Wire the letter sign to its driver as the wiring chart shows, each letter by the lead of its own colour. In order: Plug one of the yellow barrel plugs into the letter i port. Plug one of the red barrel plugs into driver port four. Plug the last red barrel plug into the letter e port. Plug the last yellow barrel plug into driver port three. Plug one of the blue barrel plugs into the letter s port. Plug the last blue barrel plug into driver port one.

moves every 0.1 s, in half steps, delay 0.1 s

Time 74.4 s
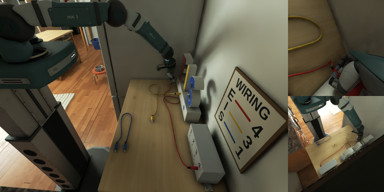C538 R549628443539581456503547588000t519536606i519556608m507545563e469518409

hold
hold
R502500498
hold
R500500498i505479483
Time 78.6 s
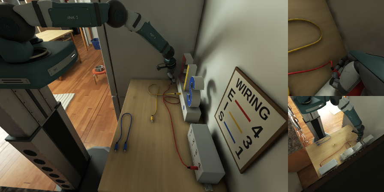C538 R548628443535582454504548588000t518536606i519556609m507545563e469518408

R500500500
hold
R504502499
R508502497
R510500497
R510498499
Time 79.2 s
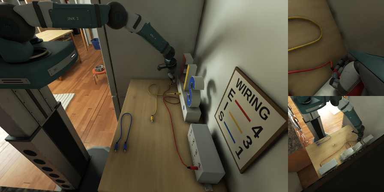C538 R549629442535581454504548588000t518536606i519556609m507545563e469520408

R510500499
R508500499500500500500
R506498499
R506494503
R505492505
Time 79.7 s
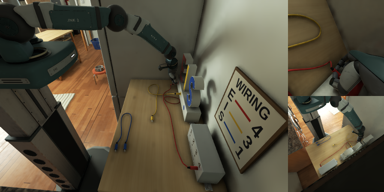C538 R550629442535581454504548588000t518536606i519556608m507545563e469522408

R505490505
R509490505
R513492504
hold
hold
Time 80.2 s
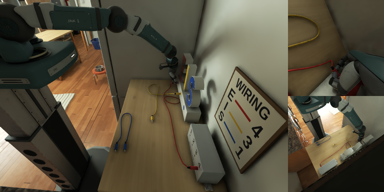C538 R551628443535581454504548587000t519536606i519556609m507545563e469523408

R508494503
R509494505t502522485i505477482
R513494504t502523484i505477481
R514494502500498500500
R516492502
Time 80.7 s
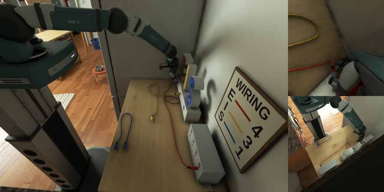C538 R551628444535581454503549587000t521536606i519556608m507545563e469525408

R520492499
R522492499
R522492499502502498500
hold
hold
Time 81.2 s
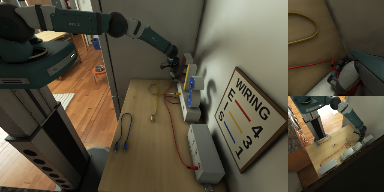C538 R553628444535581453503549587000t525537605i519556608m507545563e469528407

hold
R508494499t498512493i503487492
R500494500t500499500i500499500
R500494500500500500500t500498500i500502500
R500496498500500500500t500496501i500503500
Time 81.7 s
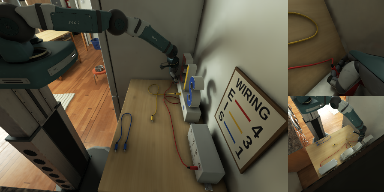C538 R553627444536581454503549587000t525536605i518557609m507545563e469526408

R494498499t498495501i500506499m500500502
R484498502502502500500t495494501i499506499m500497505
R478500505504502497500t494498500i499504499m500498508
R478500503504502497500i500501500m500499507
R480500501502502500500t497501500i500499500m499501506
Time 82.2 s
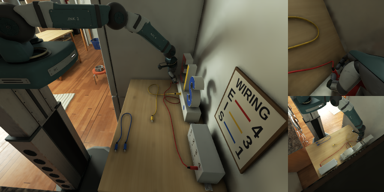C538 R549627444536581455504547588008t520530606i518564607m507542569e469520408

R482500500502504500500
R488500500
hold
R500500498
hold
Rt500504500i501495500
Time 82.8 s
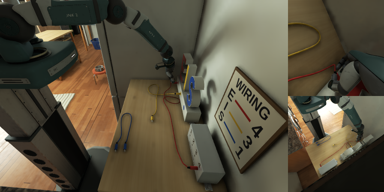C538 R546627444536582455506546589007t518531606i518564608m506543574e468515409

R500500500
Ri501495500
Rt500502500i500495500
Ri500495500
Rt500502500i500495500
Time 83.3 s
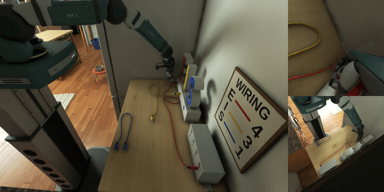C538 R546627444535582455506546589000t518535606i518557608m506543574e468515409

Rt500497500i501494499
Ri501494499
Ri501494499
Ri501495498
Rt500502499i500498498
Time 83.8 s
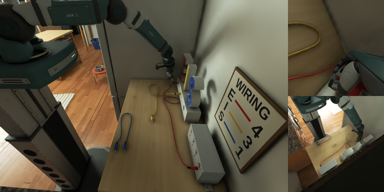C538 R546627444535582455506546589000t518532606i519551608m506543574e468515409

R506500499t501507498i501496497m500500498
R510500499t501511496i502492495m500500497
R514500498t501510496i502492495m500500497
R516498498t499507497i501494497m500500497
R520496499t499507497m500500497
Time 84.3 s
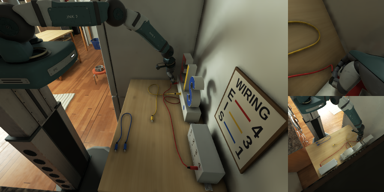C538 R547627444535582455506546588000t520537605i520548606m506543570e468517409

R522498499500500500500t498508497i501495497m500500497
R520498499m500500497
R518498500t496509496m500500497
Rt496509496i501494497m500501498
Rt496510495i501493496m500501498
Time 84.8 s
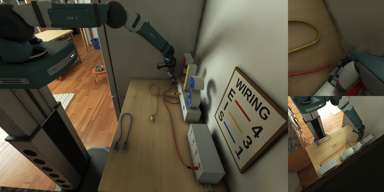C538 R548627444535582454506547588000t524538605i520548605m506543566e469519409

Rt497509495
R504498501t496505497i500499498m500500501
R492496503500498498500t496497500i499510501m500500506
R485494506500496500500t495490502i497517502
R481488509t495489503i498515503m500500503
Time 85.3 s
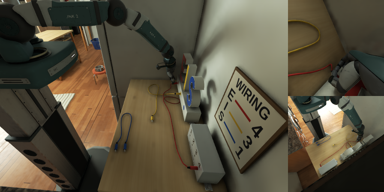C538 R547627444536582455505547588000t522538604i519553605m506544568e469517409

R479486511500498500500t495490503m500500502
R479486511500496500500t497496500m500500502
Rt500499499m500500504
Rt501501499
hold
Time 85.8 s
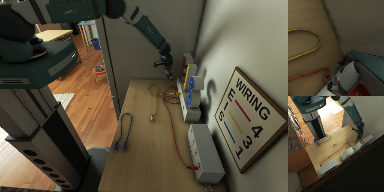C538 R543624446537582456503547588013t517527607i518566608m506544573e467510410

Rm500500501
R499500496502502500500
R505504491509512493500
R511508489516520486500
R511508489520524483500
R510508487522524483500
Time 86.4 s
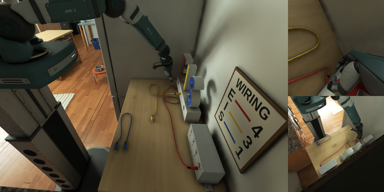C538 R544625445538582458513541591012t517528606i518566608m506544574e468509409

R512510484522524483500
R512510484524524483500
R510510487524522483500
R510512487524520485500
R510518487522518485500
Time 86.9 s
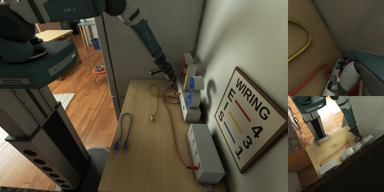C538 R547628442542584466536519591012t518528606i518566608m506544574e469508407

R511524489519516488500
R507526493511510493500
R504524498
R504514499
R504506499
